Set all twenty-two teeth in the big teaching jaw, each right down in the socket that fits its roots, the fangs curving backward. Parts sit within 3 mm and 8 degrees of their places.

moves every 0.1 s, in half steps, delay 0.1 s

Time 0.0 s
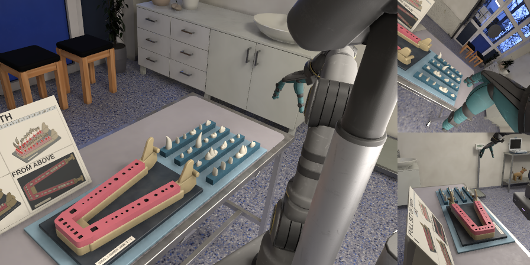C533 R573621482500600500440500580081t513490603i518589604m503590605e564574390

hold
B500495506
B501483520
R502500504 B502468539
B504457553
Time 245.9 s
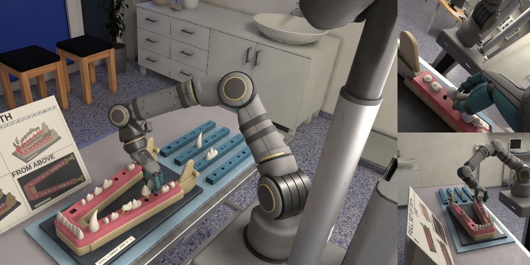C533 R478671441500600500569500427017t512523604i520553605m505554605e530598448

hold
R498502502
R498506502
R498510502
R500512502
R500514500
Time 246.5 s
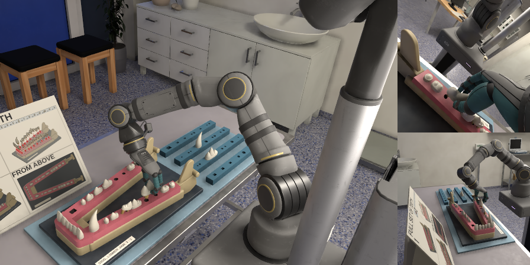C533 R477672442500600500568500427017t512523604i520553605m505554605e530598449

R500514500
R500514500
R500514502
R502514502e499512510
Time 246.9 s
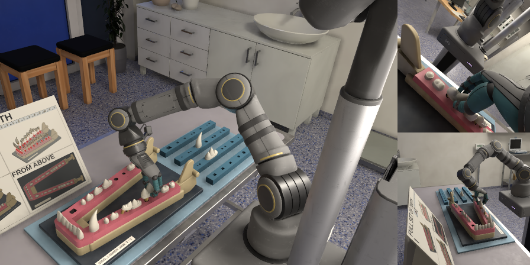C533 R477675442500600500568500427017t512523604i520553605m505554605e529599449

R502514502e499512510
R502514502
R500514500
R500510500
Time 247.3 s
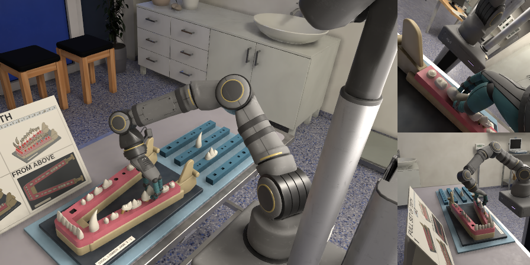C533 R478677442500600500568500427017t512523604i520553605m505554605e529601450

R500506500
hold
hold
Rm500497499
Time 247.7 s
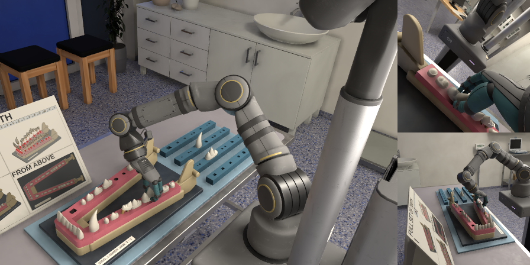C533 R478679442500600500568500427017t512523604i520553605m505554605e529602451

R500498502t500503500i500498500m500499500
R500496502t500499500i500501500m500501500
Rt500499500i500501500
R500496500t500498500i500502500m500502500
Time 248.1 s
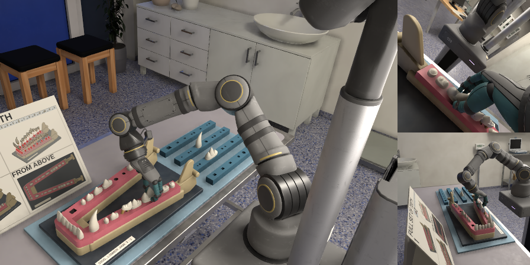C533 R477678442500600500568500427020t512522605i520554605m505555605e529602451

R500494500t500498500i500502500m500502500
R500478500t500496500i500504500m500504500
R502458502498502500500t500495500i500506500m500506500
R507430511498512500500
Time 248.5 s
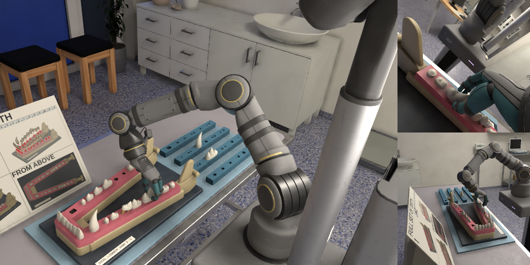C533 R477677442500600500568500427025t512520604i520558605m505558605e529601450

R515416523500526500500
R527420541500548498500
R537438556500568498500
R546458567498582498500
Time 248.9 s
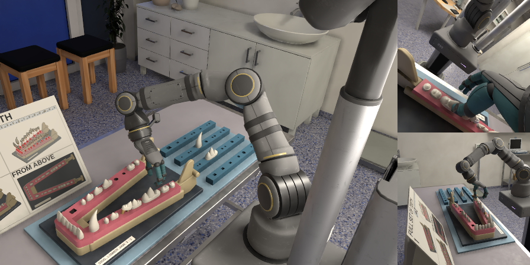C533 R480664446500600500555500416033t512517604i520562605m505562605e534596449

R548474571500590500500
R549486573500590500500
R549492573500590500500
R549496573500590500500
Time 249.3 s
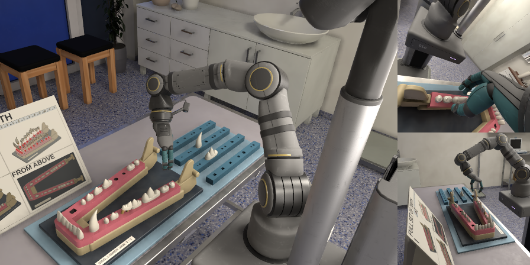C533 R488660457500600500508500400033t512517604i520562605m505562605e546590447

R548500571500590500500
R549504573500590500500
R549506573500590500500
R549508573500590500500
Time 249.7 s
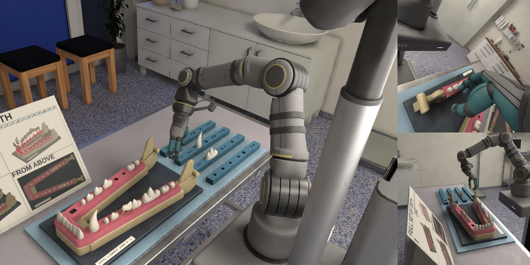C533 R496660469500600500457500410033t512517604i520562605m505562605e556586444

R548510571500590500500
R546514571500590500500
R548516571500590500500
R548518571500590500500
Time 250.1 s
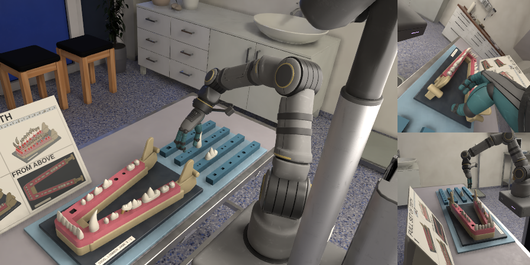C533 R505662482500600499414500448033t512517604i520562605m505562605e562582438

R548520571500590500500
R546522571500590498500
R549526573500590498500
R549530573502590500500
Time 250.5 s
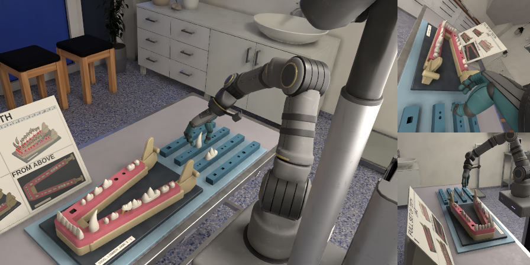C533 R512665492500600499400500491033t512517604i520562605m505562605e564581435

R548534571502590500500
R546540567502586500500
R541546564502580498500
R532552551502564498500
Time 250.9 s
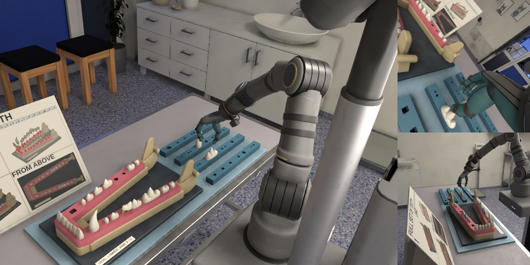C533 R520671504500600499409500541033t512517604i520562605m505562605e565580434

R522550538502546498500
R512536521502526500500
hold
R500506502500504500500
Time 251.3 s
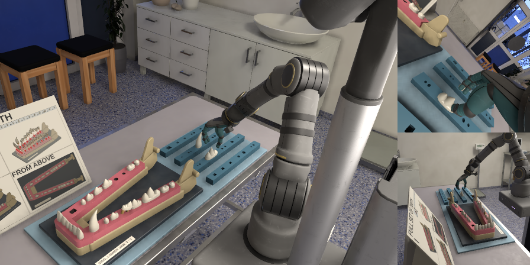C533 R524678510500600499422501563033t512517604i520562605m505562605e565582438

hold
hold
hold
R500516500502500500500
R500532500
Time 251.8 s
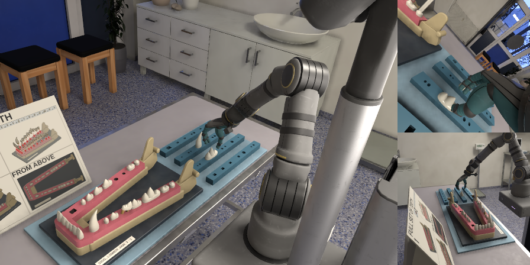C533 R524679510500600499423501564033t512517604i520562605m505562605e565582438

R500544500
R498546500
R498540500
R500534500t500504500i500497500m500497500
